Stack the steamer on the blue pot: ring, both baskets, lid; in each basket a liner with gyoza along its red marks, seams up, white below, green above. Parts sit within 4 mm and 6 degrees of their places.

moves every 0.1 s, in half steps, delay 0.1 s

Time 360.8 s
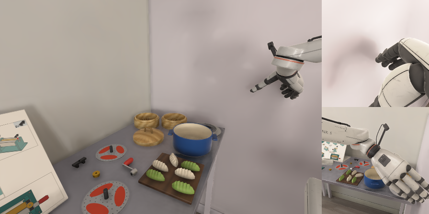C517 R639535438495564576600499507136t521485675i530648677m506649678r482650673l460647646e666479299

hold
Ri499500500m500498500
Ri497500500m500473498r500485502l500497502
Ri494500500m501437479r501441491l502469509
Ri493500499m502422446r502416458l509424494
Rm503443439r503428424l511413455
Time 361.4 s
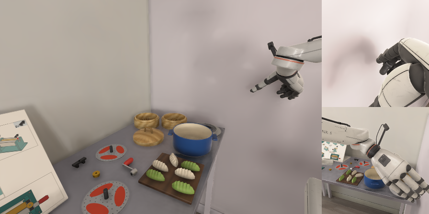C517 R639535438495564576600499507119t521485675i525648677m506602667r483610671l461628653e666479299

Rm502476455r501466433l506444432
Rm501495482r501493464l502483451
Rm500498491r501500491l501500480
Ri499501500m500500494r501501497l501501493
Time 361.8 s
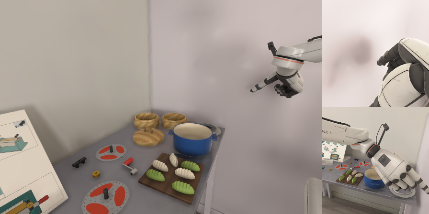C517 R639535438495564576600499507097t521484675i522643678m509562611r485556596l469554591e666479299

R497498502499498498500t500506501i499496500l501502494
R492496503497496495500t500511501i500490500
R484494505495490489500t500513501i500488500
R476490510494484483500t500513500i500489500
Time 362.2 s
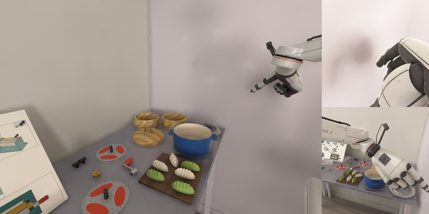C517 R638535439495566575599497510085t522493676i521635678m509562606r486557594l470556585e666479300

R468486513491480477500t500512500i500488500
R463484513487478475500t500513500i500488500
R462484514487476475500t500513500i500489500
R462484514488474477500t500512500i500488495
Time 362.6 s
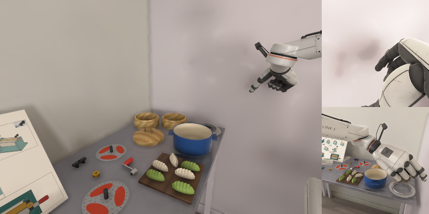C517 R631532441496572569595482525062t522508677i521620678m509562606r486557594l470556584e665478303

R462482514488472477500t500510499i500488489
R463482513489472479500t500509494i501488482
R463484513489472479500t500510486i502491483
R463484513489470479500t500509484i501497491
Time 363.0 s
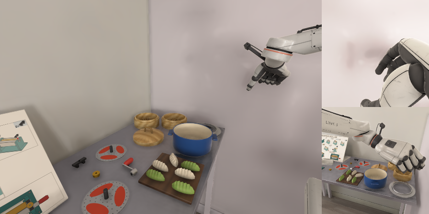C517 R622529444496580560583469546039t522522673i522604663m509562606r486557594l470556584e664477306

R462484514488470481500t500503491i501498496
R463484513489470483500t501505490
R463484513489470483500t500504498i500497499m500500499r500500499
R462482514489470483500t501502496i500499500r500499500
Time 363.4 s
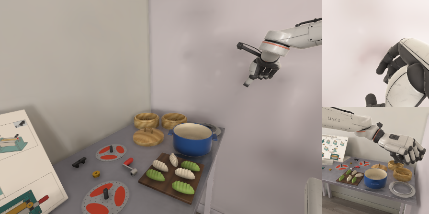C517 R614526446496586552565463566029t522531658i524601656m509562606r486557594l470556584e663476308

R463482516488468484500t500501501i500497499
R463482516488468484500t501505499i501494498m500500496r500500497l500500497
R463482513489468486500t501501498i500501500m500500501r500501500l500499500
R463484513490468487500m500500501r500500501l500500501
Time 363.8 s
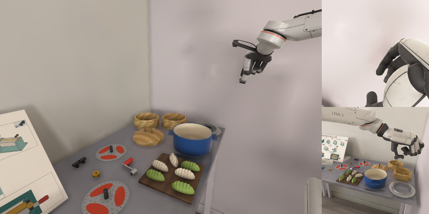C517 R606523449497591542543463583024t523534657i524596655m509562603r486557592l470556583e660475310

R463484513488468488500t500498498r500500502
R463484513488468488500
R463484513489466490500
R463484513488466491500
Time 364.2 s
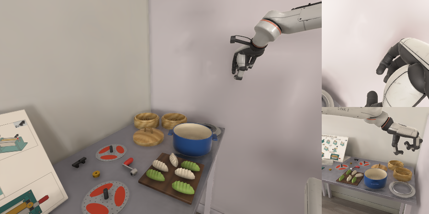C517 R597520452498595532518469593027t523533655i524600656m509562605r486557594l469556585e656474313

R462484514488466491500
R463484516489466493500
R462484514487466494500
R463484513487466494500
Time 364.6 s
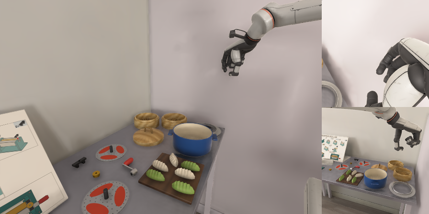C517 R589517455498598522491478597027t523533654i523600656m509562605r486557594l469556585e652473319

R463484513488466496500
R465484515487466498500
R465486512487466498500
R467488511487468498500
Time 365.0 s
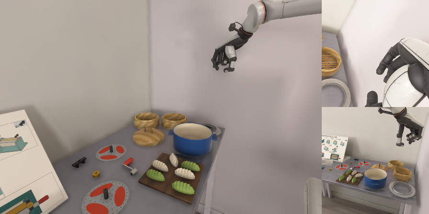C517 R581513458498599512465489593027t523533654i523600656m509562605r486557594l469556585e646472329

R475490509491476501500
R483492506494484501500
R494494501
R499498498498498501500
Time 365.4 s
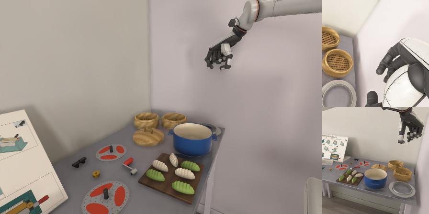C517 R576512459498600505450495587027t523533654i523600656m509562605r486557594l469556585e641473338

hold
hold
R502498499
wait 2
R503498498
hold
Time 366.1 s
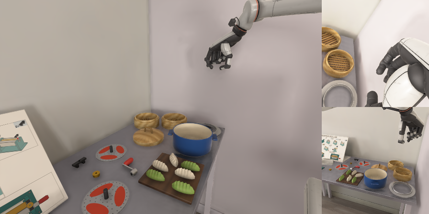C517 R576512459498600505450495586027t523533654i523600656m509562605r486557594l469556585e641473339

hold
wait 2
R502502499
R502512499e500514500
R502522499e498526501
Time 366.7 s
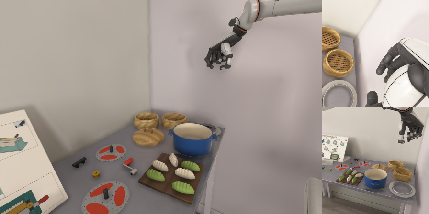C517 R576512459498600505450495586027t523533654i523600656m509562605r486557594l469556585e641473339

R499530498e498534501
R499534498e500538500
R502544499e500540500
R502550499e501540497
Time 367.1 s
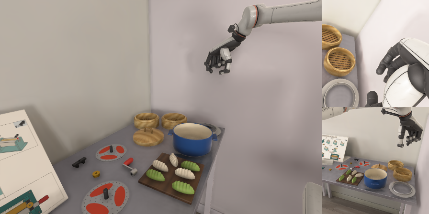C517 R576518459498600505450495586027t523533654i523600656m509562605r486557594l469556585e641480339

R502546499e501540497
R502540499e500540500
R502536499e500540500
R502538499e500540500
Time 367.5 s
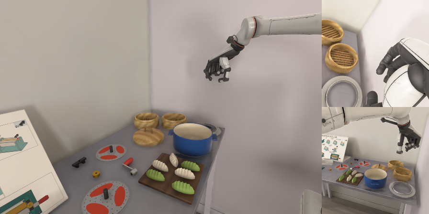C517 R576529459498600505450495586027t523533654i523600656m509562605r486557594l469556585e641489339

R501542497e500542500
R501538497e500542500
R502540499e500542500
R502538499e500540500
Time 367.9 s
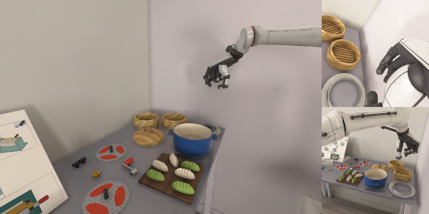C517 R576538459498600505450495586027t523533654i523600656m509562605r486557594l469556585e641498339

R502540499e500540500
R502538499e500542500
R500536500e498542501
R502540499e500542500
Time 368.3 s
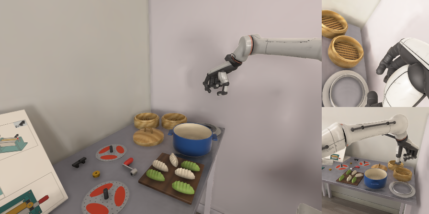C517 R576547459498600505450495586027t523533654i523600656m509562605r486557594l469556585e641507339

R501540497e500542500
R501540497e500542500
R500540500e500542500
R502540499e500540500
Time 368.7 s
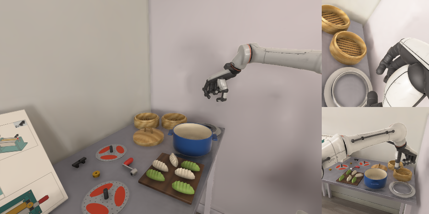C517 R576556459498600505450495586027t523533654i523600656m509562605r486557594l469556585e641516339

R502540499e500540500
R502538499e500540500
R502540499e500540500
R502540499e500540500
